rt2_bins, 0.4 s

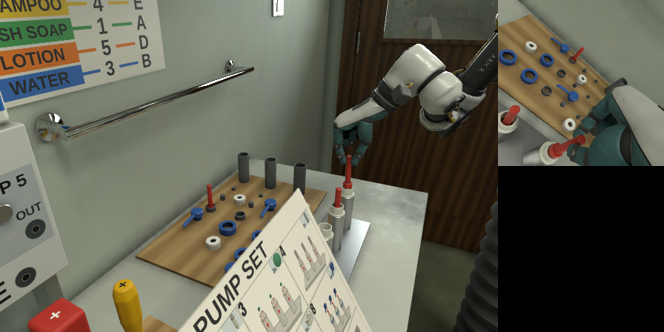R 307 -380 194, 0 1 -100, 51 -86 -1, 1, tips 15 35 125, 16 57 126, 6 45 63, -10 43 55, -22 42 51. Base. Camera 891 59 515, -53 -73 -43, -81 59 -3

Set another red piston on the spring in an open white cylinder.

0 128 129 120 128 128 128 255 128 128 128 128 128 128 128 128 128 128 128 128 128 128 128 128 128 128
